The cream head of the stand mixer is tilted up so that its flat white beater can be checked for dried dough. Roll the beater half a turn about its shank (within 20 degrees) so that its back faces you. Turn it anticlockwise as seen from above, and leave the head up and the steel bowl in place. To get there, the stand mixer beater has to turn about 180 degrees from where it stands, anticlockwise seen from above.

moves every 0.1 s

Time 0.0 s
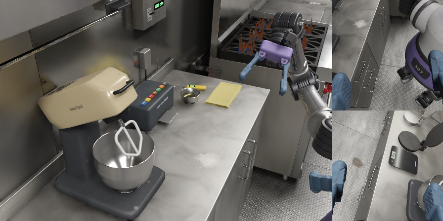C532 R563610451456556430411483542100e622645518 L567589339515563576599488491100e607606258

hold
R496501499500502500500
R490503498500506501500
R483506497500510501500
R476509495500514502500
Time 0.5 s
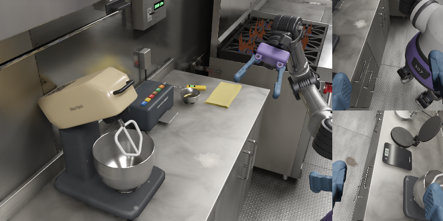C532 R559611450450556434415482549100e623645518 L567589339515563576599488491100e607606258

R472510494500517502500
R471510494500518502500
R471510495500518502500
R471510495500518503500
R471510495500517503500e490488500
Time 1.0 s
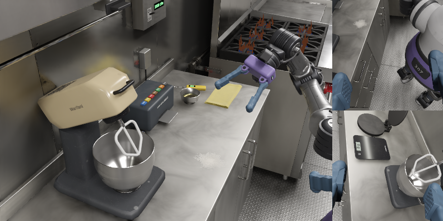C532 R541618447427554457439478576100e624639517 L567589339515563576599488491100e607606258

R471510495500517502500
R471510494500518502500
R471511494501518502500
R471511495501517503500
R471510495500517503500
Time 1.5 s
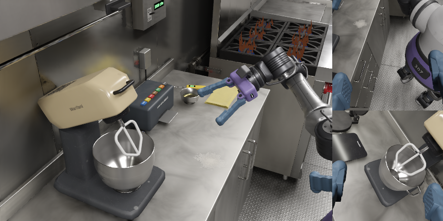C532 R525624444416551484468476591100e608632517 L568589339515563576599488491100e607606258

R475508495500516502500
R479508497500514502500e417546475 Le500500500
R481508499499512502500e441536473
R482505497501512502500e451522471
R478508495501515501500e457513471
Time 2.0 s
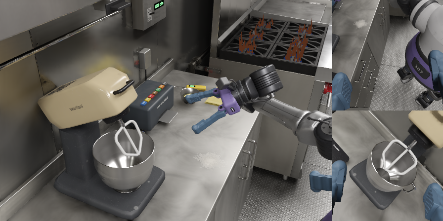C532 R513628442413548506493476597100e571649504 L568589339515563576599488491100e607606258

R473510494501517502500e465503473
R472511495501518502500e471499476
R474509495501517502500e477491480
R475509494501517502500e484479485 Le500499500
R474510494500517502500e488470487 Le500499500
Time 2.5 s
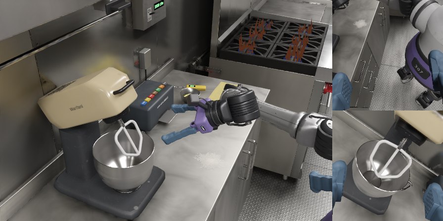C532 R498634439418545535526475593100e555645492 L568589339515563576599488491100e607606258

R473510495500516502500e490465487
R473510495500516502500e489464482
R474510495500517502500e487466476
R474511495500517502500e486471471
R474511495500517502500e486475468
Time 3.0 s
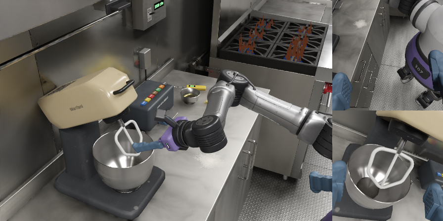C532 R484639437431542559554476581100e548627480 L567589339515563576599488491100e607606258

R474511495500517502500e486480465
R474511494500516501500e486486463
R476510494499515501500e487492464
R482508495499511501500e491493470
R489506497500507500500e495494479
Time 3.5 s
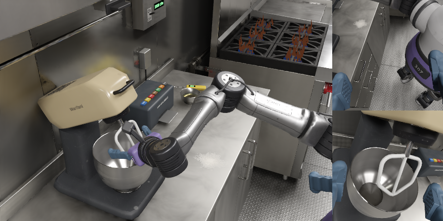C532 R470644434451539578577478560100e541619460 L567589339515563576599488491100e607606258

R495503499499503500500
R499501499499500500500
R500501500
hold
R499503502500499500460
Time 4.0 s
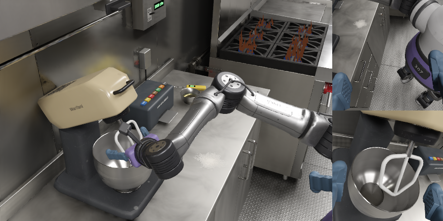C532 R470644434452539578578478559100e540619458 L567589339515563576599488491100e607606258

R497510506500499500460e502498504
R494518513500499500460e503498507
R491525520500498500460
R488527524500498500473
R486524525500498500500
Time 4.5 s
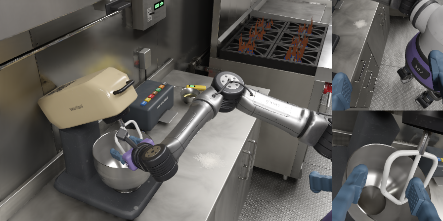C532 R465656444449539577576478561041e541621463 L567589339515563576599488491100e607606258

R487518521
R491512516500498500500
R494505510
R497502504
hold
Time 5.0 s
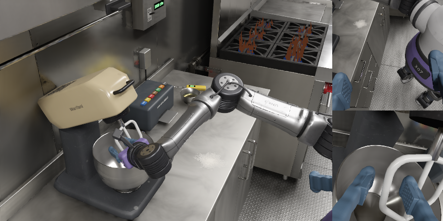C532 R461661450448539576575478563035e542624467 L567589339515563576599488491100e607606258

hold
R500500500500500501474
hold
hold
hold
hold
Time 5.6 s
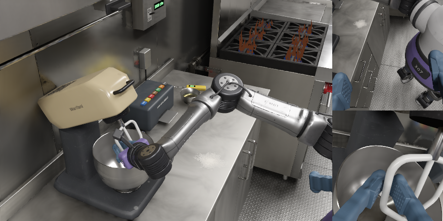C532 R461661450447538576575479563007e542624467 L567589339515563576599488491100e607606258

hold
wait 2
R504498498498497500500
R508495497497494501500
R512492497495490502500
R515491498493487503500
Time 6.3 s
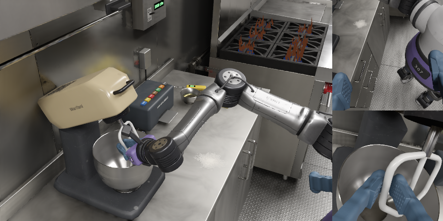C532 R465658448438542566567485573007e545623474 L567589339515563576599488491100e607606258

R516492501493485503500
R516493504493485503500
R516494507492485504500
R514496510492485504500
R512498513493485503500
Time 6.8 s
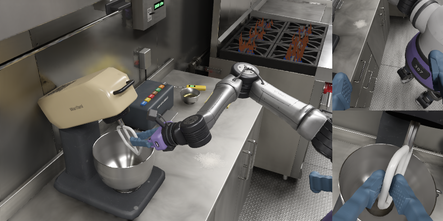C532 R473655451420544542546499589007e561628495 L567589339515563576599488491100e607606258

R510498515493485503500
R508500516493485503500
R505501517493485503500
R502504517493485503500
R499505517492484504500
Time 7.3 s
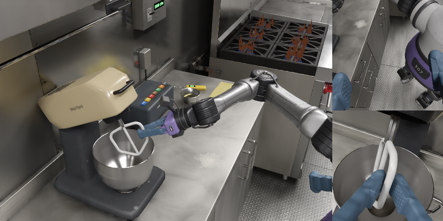C532 R477655460410542511518514597007e582641511 L567589339515563576599488491100e607606258

R496506516492484504500
R493507516493485503500
R490508513493485503500
R489508510493485504500
R491507507495489503500
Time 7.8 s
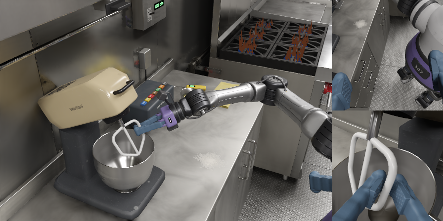C532 R473659468409535478488527595007e594649515 L567589339515563576599488491100e607606258

R493504505496493502500
R496502502
hold
hold
R500500500500500500527
hold
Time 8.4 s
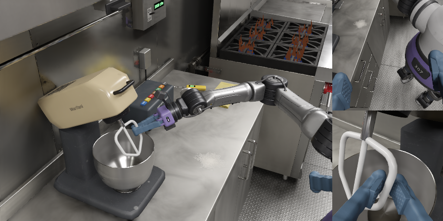C532 R471660469410532471481531593007e595648515 L567589339515563576599488491100e607606258

R500500500
hold
hold
hold
R502499500
R510496503e508509501
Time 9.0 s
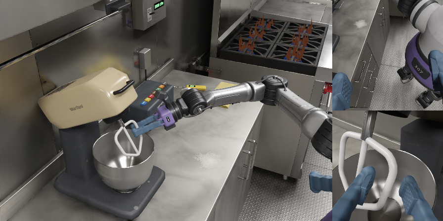C532 R471660469410532471481531593034e595649515 L567589339515563576599488491100e607606258

R519491507500500500540
R528482512500499500540
R533476515500499500540
R527477513500500500540
R518482509500500500527e510510499
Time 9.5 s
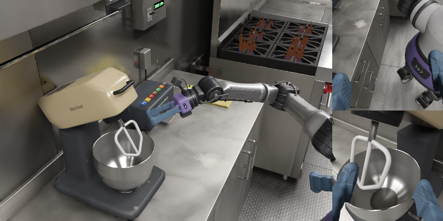C532 R486650475410532471481531593074e607656517 L568589339515563576599488491100e607606258

R508489505
R502497502
hold
hold
hold
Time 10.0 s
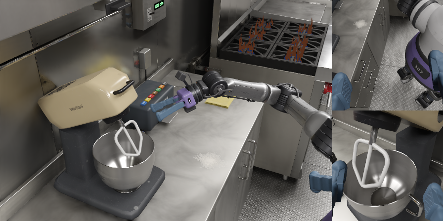C532 R488648476410532471481531593100e609658516 L567589339515563576599488491100e607606258

hold
hold
hold
hold
hold
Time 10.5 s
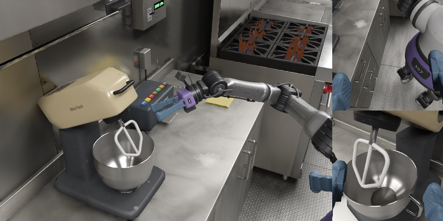C532 R488648476410532471481531593100e609658516 L567589339515563576599488491100e607606258

done
